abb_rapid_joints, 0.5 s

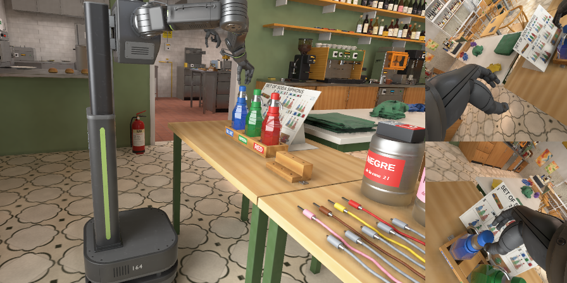R joints 98 42 -109 110 59 -53 62, 543 -104 1028, 0 0 -100, 94 34 0, 40, tips 13 13 105, 20 65 105, 6 65 105, -8 34 51, -18 34 45. L joints 123 66 -108 98 101 -63 6, 544 300 1204, 0 -1 -100, -90 44 0, 44, tips 13 -11 104, 20 -68 106, 6 -67 105, -9 -34 56, -18 -33 50. Torso joints 791. Base. Camera -159 -1330 1123, 40 88 -28, 92 -40 5
T_ROB_R: MoveAbsJ [98.5,42.4,-108.9,110.0,58.5,-53.1,61.7], vmax, fine, tool0;
T_ROB_R: g_MoveTo 39.8;
T_ROB_R: Set_thumb [13.0,12.9,104.6];
T_ROB_R: Set_index [20.3,65.4,105.4];
T_ROB_R: Set_middle [5.7,65.1,105.2];
T_ROB_R: Set_ring [-8.4,34.4,50.7];
T_ROB_R: Set_little [-18.3,33.7,45.3];
T_ROB_L: MoveAbsJ [122.5,66.2,-107.9,98.4,101.1,-62.9,5.8], vmax, fine, tool0;
T_ROB_L: g_MoveTo 44.3;
T_ROB_L: Set_thumb [12.9,-10.6,104.3];
T_ROB_L: Set_index [20.3,-67.6,105.5];
T_ROB_L: Set_middle [5.5,-67.5,105.3];
T_ROB_L: Set_ring [-8.7,-33.6,55.5];
T_ROB_L: Set_little [-18.2,-32.8,49.8];
Set_torso [790.6];
Set_base [0.0,0.0,0.0];

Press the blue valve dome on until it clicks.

T_ROB_R: g_MoveTo 31.7;
T_ROB_R: Set_thumb [13.1,17.9,104.6];
T_ROB_R: Set_index [20.3,60.5,105.4];
T_ROB_R: Set_middle [5.7,60.8,105.2];
T_ROB_R: Set_ring [-8.3,33.6,55.1];
T_ROB_R: Set_little [-18.0,32.7,49.2];
T_ROB_L: Set_thumb [13.4,-10.3,104.3];
T_ROB_L: Set_index [20.3,-68.0,105.5];
T_ROB_L: Set_ring [-8.8,-33.5,55.4];
T_ROB_L: Set_little [-17.7,-32.9,49.1];
Set_base [0.1,0.0,0.0];
